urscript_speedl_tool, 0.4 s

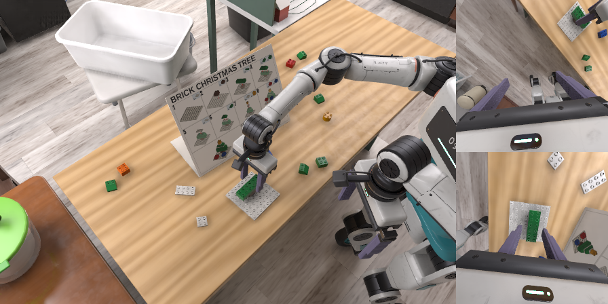R 73 930 543, 0 100 0, -71 0 71, 54. L 280 712 306, 0 100 0, -13 0 99, 128. Base. Camera 1001, 0 82 58, 100 0 0

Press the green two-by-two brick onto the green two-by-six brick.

speedl(in_tool([-0.167, -0.061, -0.061, 0.00, -0.01, 0.37]), a=5) # right
rq_move(146) # right
speedl(in_tool([0.000, 0.000, 0.000, 0.00, 0.00, 0.00]), a=5) # left
rq_move(0) # left
set_base([0.000, 0.000, 0.000])
